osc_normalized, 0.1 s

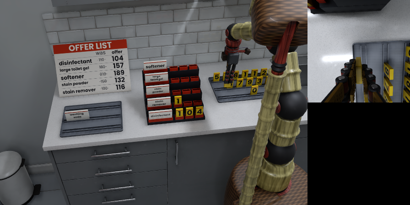R 550 -142 148, 1 -1 -100, 93 -36 2, 11. Base. Camera -540 814 1142, 70 -33 -63, -45 -89 -3

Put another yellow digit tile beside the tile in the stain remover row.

[0.002, 0.138, 0.058, 0.000, 0.000, 0.000, 1.00, 0.000, 0.000, 0.000]
